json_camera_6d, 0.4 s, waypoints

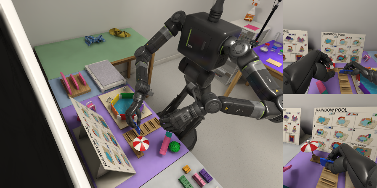R -27 181 939, 22 96 17, -82 28 -50, 2, tips 16 38 124, 21 55 125, 4 55 125, -12 54 121, -28 53 109. L 106 118 781, -54 22 81, 65 -50 57, 18, tips 15 -30 125, 21 -63 125, 4 -63 126, -12 -63 122, -27 -65 109. Base. Camera 884, 8 -71 -70
{"right": {"position": [-0.027, 0.181, 0.939], "rotation": [0.527, 0.026, -0.849, -0.819, 0.280, -0.500], "gripper": 0.002, "thumb": [0.016, 0.038, 0.124], "index": [0.021, 0.055, 0.125], "middle": [0.004, 0.055, 0.125], "ring": [-0.012, 0.054, 0.121], "little": [-0.028, 0.053, 0.109]}, "left": {"position": [0.106, 0.118, 0.781], "rotation": [-0.529, -0.840, -0.125, 0.652, -0.496, 0.574], "gripper": 0.018, "thumb": [0.015, -0.030, 0.125], "index": [0.021, -0.063, 0.125], "middle": [0.004, -0.063, 0.126], "ring": [-0.012, -0.063, 0.122], "little": [-0.027, -0.065, 0.109]}, "base": [0.000, 0.000, 0.000]}

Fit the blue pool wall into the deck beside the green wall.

{"right": {"position": [-0.016, 0.091, 0.968], "rotation": [0.552, 0.050, -0.833, -0.803, 0.304, -0.513], "gripper": 0.000, "thumb": [0.015, 0.044, 0.122], "index": [0.021, 0.052, 0.124], "middle": [0.004, 0.051, 0.124], "ring": [-0.012, 0.053, 0.121], "little": [-0.027, 0.052, 0.109]}, "left": {"position": [0.105, 0.118, 0.782], "rotation": [-0.528, -0.840, -0.124, 0.652, -0.495, 0.574], "gripper": 0.017, "thumb": [0.015, -0.030, 0.125], "index": [0.021, -0.063, 0.125], "middle": [0.004, -0.063, 0.126], "ring": [-0.012, -0.064, 0.122], "little": [-0.027, -0.065, 0.109]}, "base": [0.000, 0.000, 0.000]}
